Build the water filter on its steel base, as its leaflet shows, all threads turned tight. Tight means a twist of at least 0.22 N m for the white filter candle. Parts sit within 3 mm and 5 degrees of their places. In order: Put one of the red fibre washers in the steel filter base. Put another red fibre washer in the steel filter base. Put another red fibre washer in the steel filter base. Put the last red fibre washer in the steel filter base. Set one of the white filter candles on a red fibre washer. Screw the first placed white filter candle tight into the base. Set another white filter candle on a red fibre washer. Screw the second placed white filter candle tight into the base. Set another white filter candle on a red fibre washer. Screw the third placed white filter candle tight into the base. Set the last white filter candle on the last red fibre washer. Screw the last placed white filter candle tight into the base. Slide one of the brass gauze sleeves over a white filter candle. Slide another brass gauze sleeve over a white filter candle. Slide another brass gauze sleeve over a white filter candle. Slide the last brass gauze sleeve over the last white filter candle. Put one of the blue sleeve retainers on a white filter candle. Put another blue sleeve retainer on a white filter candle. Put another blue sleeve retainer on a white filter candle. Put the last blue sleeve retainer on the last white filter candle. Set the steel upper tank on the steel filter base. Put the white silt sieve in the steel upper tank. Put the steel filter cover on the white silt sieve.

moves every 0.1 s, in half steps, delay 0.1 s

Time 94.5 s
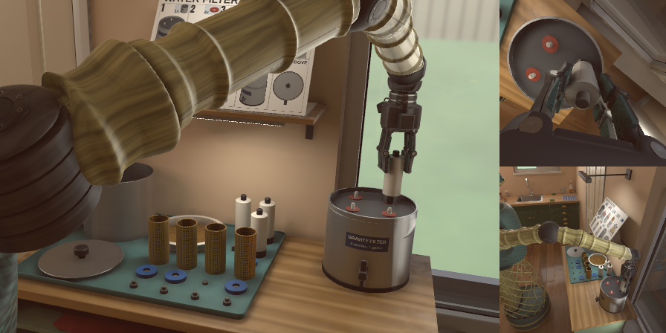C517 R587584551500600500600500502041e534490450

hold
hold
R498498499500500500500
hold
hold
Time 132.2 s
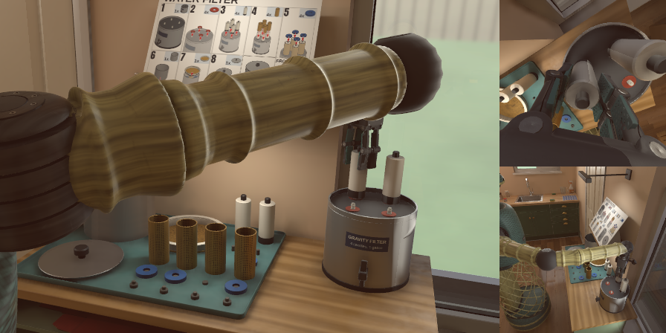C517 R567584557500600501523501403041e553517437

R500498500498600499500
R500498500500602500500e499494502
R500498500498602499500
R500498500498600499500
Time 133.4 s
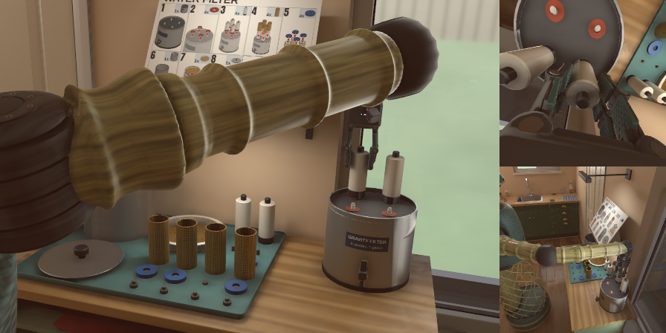C517 R567584557500600500408500539041e551512438

R498498499500600500500e497490501
R498498499500600500500
R497498501500600500500e497492503
R497498501500600500500
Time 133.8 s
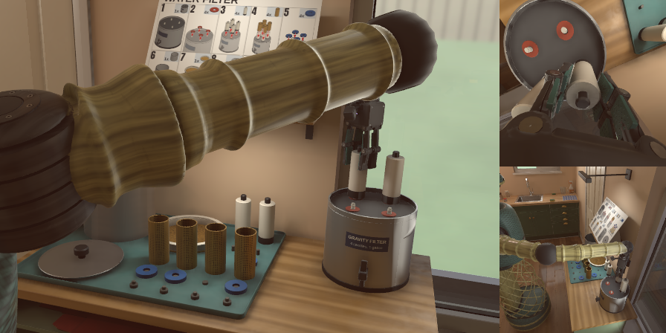C517 R567584557500600500462500592041e550510438

R498498499500600500500
R498498499500600500500e496488505
R498498499500600500500
R497498501499600502500e494490504
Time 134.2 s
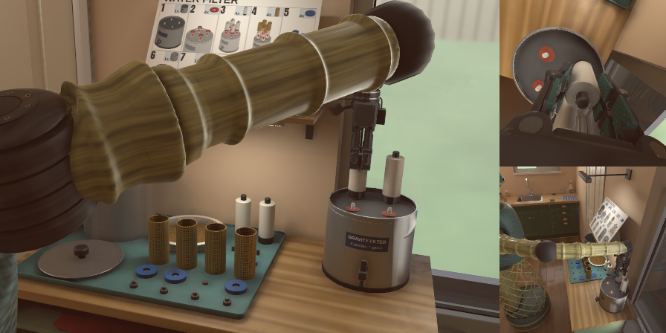C517 R567584557500600500536500593041e549507439

R497498501499600502500
R497498501500600500500e495488502
R497498501498584499500
R497498501500558500500
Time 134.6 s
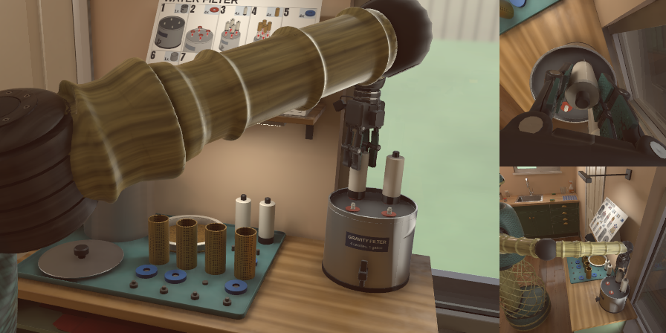C517 R567584557500600500593500537041e548504440

R497498501500532500500
R497498501500512500500
hold
hold
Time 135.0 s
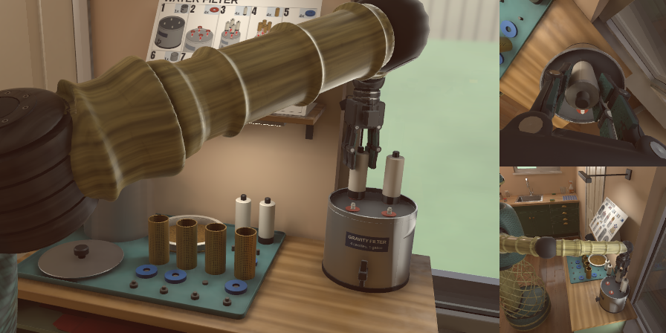C517 R567584557500600500597500523041e547503440

R497498501500500500511
hold
hold
hold
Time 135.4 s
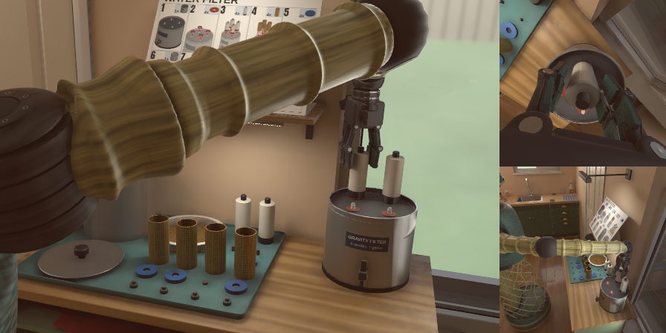C517 R567584557500600500597500523053e547503440

R501500498500488500500e506510496
R500500500500458500500
R500500500500430500500
R497498501500410500500e504512495
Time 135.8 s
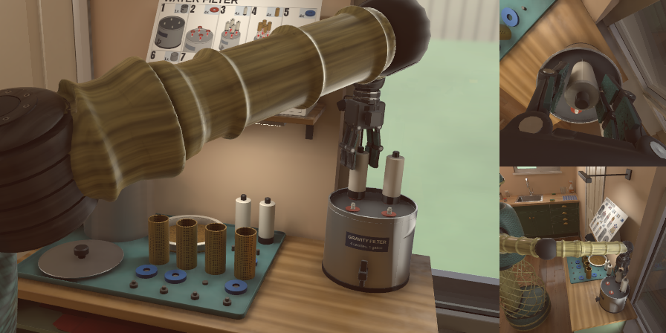C517 R567584557500600500582500558053e548505440

R498498499500400500500
R498498499500398500500e507516494
R498498499500398500500
R500500500500396500500e504512495
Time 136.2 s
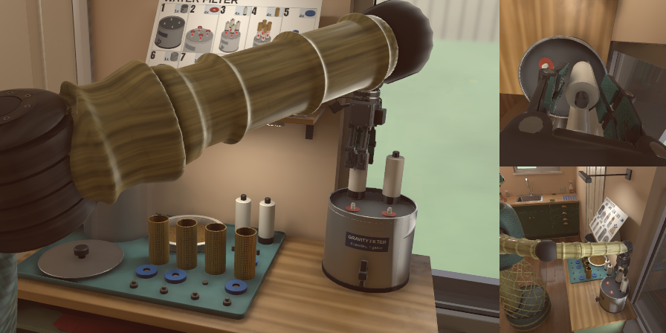C517 R567584557500600500526500596053e549508439

R500500500500398500500
R498500499500398500500e506516496
R498498499500396500500
R498500499500396500500e505514498
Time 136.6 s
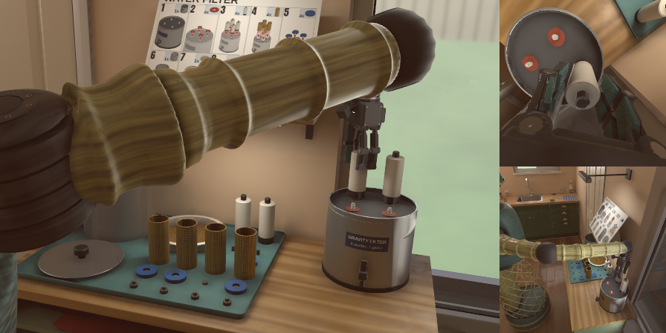C517 R567584557500600500442500581053e550511439

R497498501500398500500
R497500501500398500500
R498498499502396501500e506512496
R498498499502396501500
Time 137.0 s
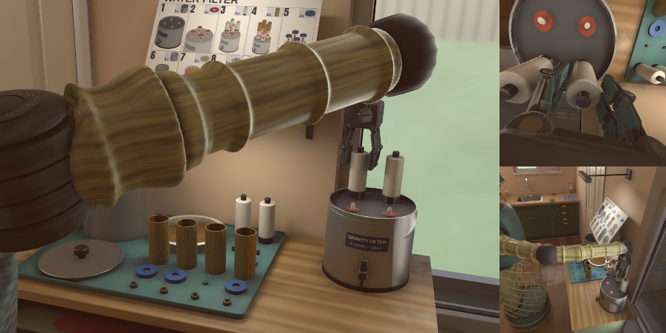C517 R567584557500600500403500525053e551513438

R500500500501398498500e504512495
R500498500501398498500
R498498499500398500500e503510497
R498498499500400500500
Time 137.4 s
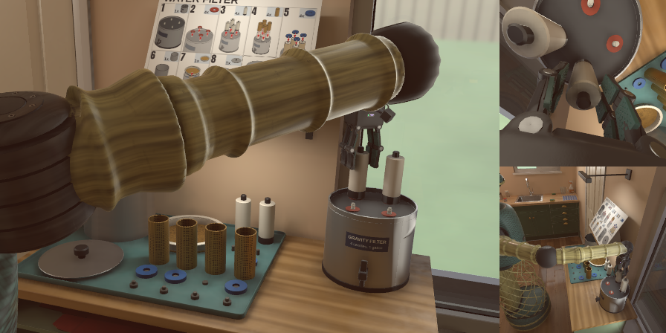C517 R567584557500600500414501449053e552515437

R498500499500402500500e503510499
R498500499500402500500
R500500500500402500500e503512499
R497498501501402498500
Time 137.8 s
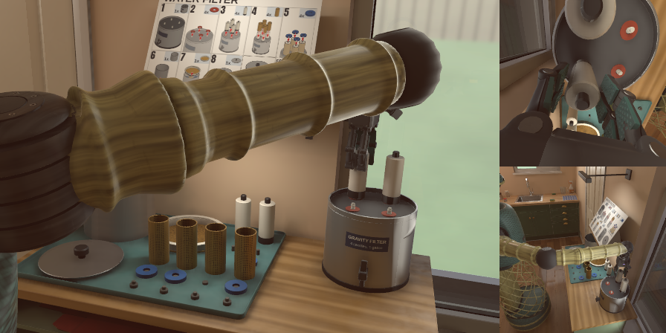C517 R567584557500600500481500402053e552517437

R498500499500402500500
R498498499500402500500e502508501
R497498501500402500500
R498500499500400500500e503512499
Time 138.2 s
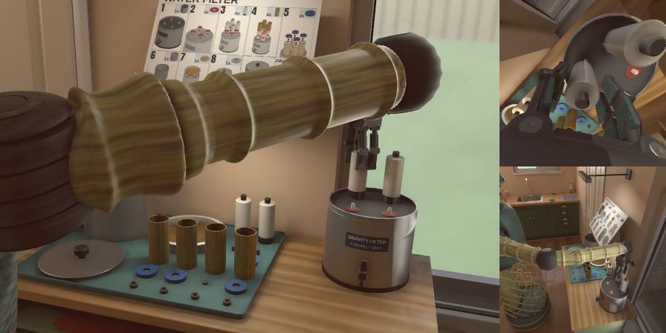C517 R567584557500600500546500411053e553518437

R498498499500402500500
R498498499502412501500
R499498502502436501500
R497498501500464500486
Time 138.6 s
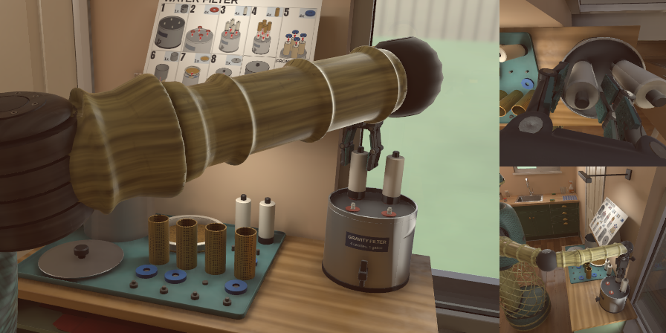C517 R567584557500600501590500456053e553519437

R497498501500484500500
Re502508501
hold
hold
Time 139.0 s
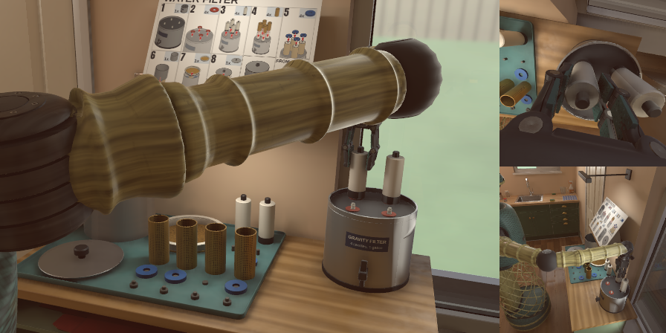C517 R567584557500600500593500462041e553520437

hold
R498500499500528500500
R498500499500558500500
R498500499500578500500e500496500
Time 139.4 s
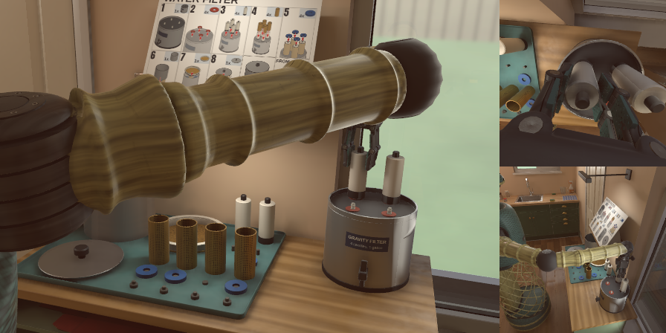C517 R567584557500600501582500443041e553519437

R498500499500592500500
R498500499498600499500e497494501
R498500499498602499500
R498500499500600500500e500496500
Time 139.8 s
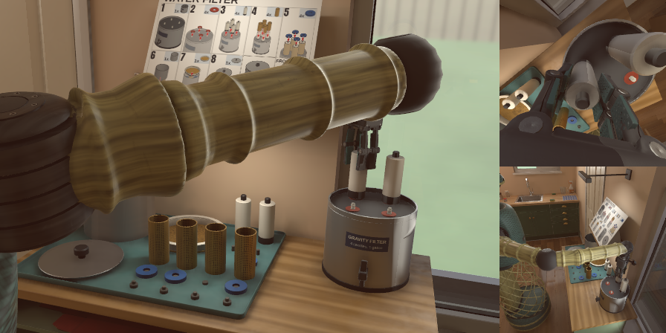C517 R567584557500600501523501403041e553517437

R498500499500600500500
R498500499500600500500e499494502
R498500499500600500500
R498500499500600500500e498492504
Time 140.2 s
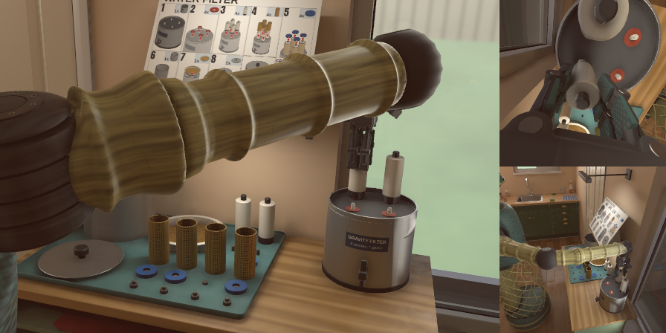C517 R567584557501600501449501414041e552516437

R500500500498600499500
R499500502498600499500e494494504
R499500502500600500500
R500498500500600500500e498494499
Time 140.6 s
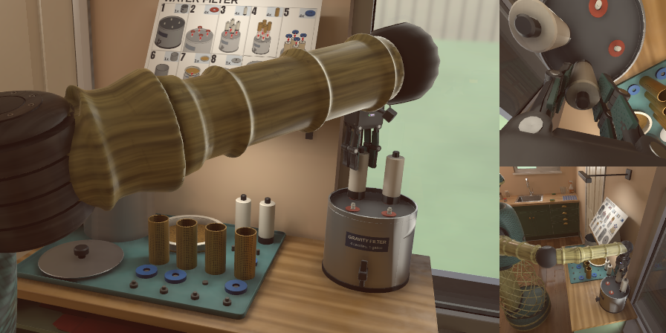C517 R567584557501600500404501473041e551514438

R500498500500602500500
R500498500500602500500
R499498502500600500500e497494503
R499498502500600500500
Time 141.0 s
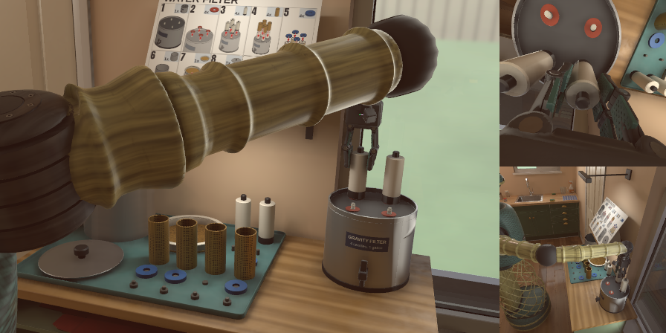C517 R567584557501600500412501548041e551512438

R499498502500600500500
R499498502500600500500e497494503
R499498502500600500500
R500498500500600500500
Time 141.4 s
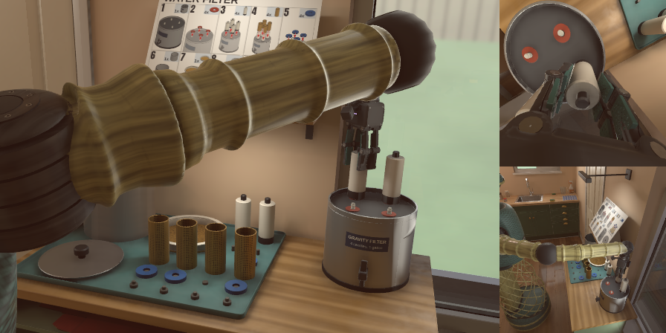C517 R567584557500600500471500596041e550510439

R500498500501600498500e497488501
R499498502501600498500
R499498502500602500500e496490500
R499498502500600500500
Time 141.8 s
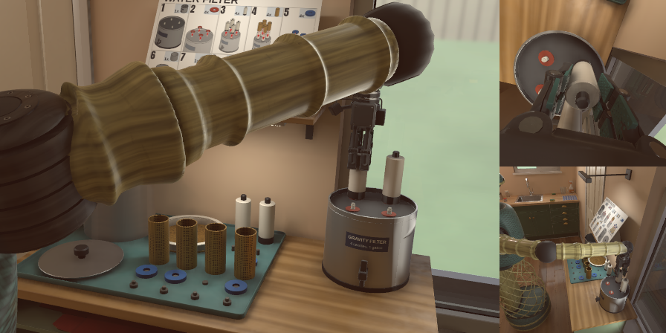C517 R567584557500600500545500589041e549508439

R500498500500600500500e495484502
R500498500500600500500
R499498502500582500500e494488504
R497498501498558499500
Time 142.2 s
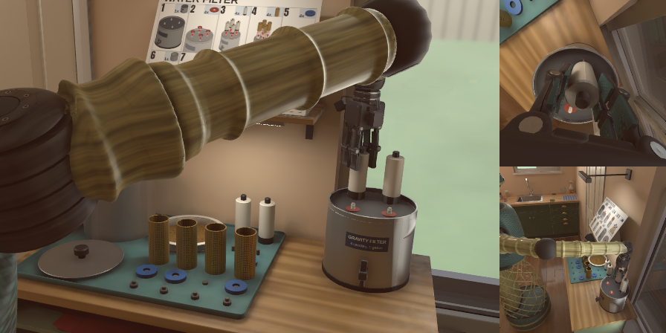C517 R567584557500600501594500533041e548505440

R497498501498532499500
R497498501500512500500
hold
hold
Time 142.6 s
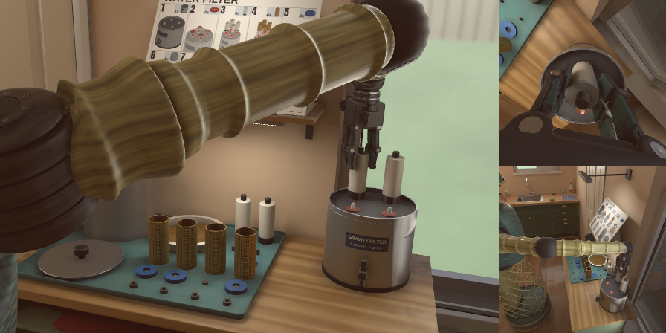C517 R567584557500600500597500523041e547504440

R498498499500500500511
hold
hold
hold
R500500500500490500500e503508499
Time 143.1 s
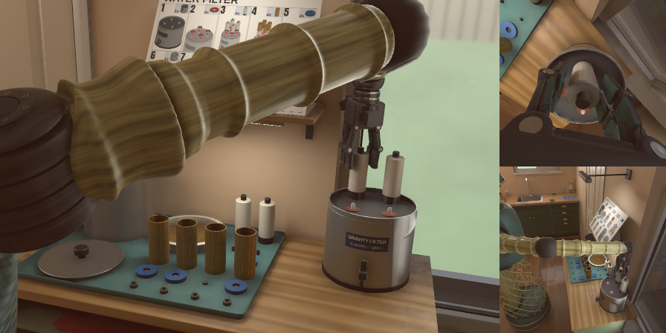C517 R567584557500600500597500523053e547503440

R499500502500460500500e505514498
R500500500500428500500
R498498499500410500500e506512496
R498500499500400500500
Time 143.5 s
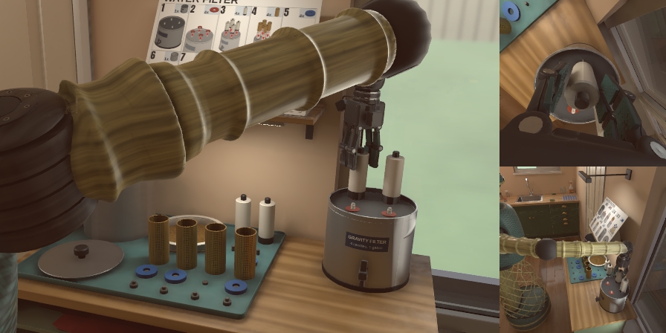C517 R567584557500600500576500565053e548506439

R498500499500398500500e506516496
R498498499500398500500
R500498500500396500500
R498498499500396500500e506516496
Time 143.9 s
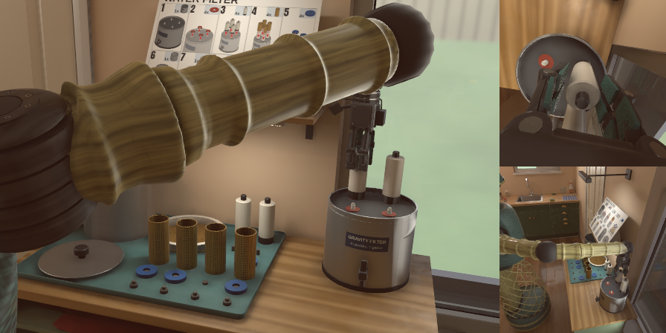C517 R567584557500600500517500599053e549508439

R497500501500398500500
R500502500500398500500
R498498499502396501500e506510496
R496498498502396501500
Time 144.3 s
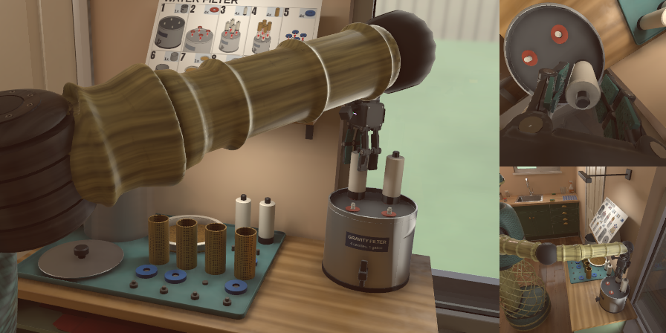C517 R567584557500600500434500575053e551511438

R498498499501398498500e505514498
R499500502501398498500
R499500502500396500500
R498498499500398500500e503508499
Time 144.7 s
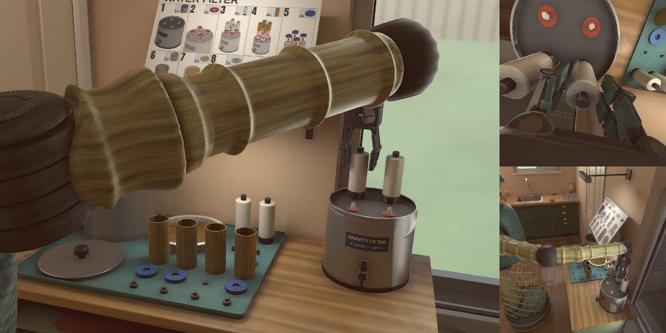C517 R567585557500600500401500515053e551513438

R498498499500398500500
R498498499500398500500e503512497
R500498500500400500500
R500500500500402500500e502508495
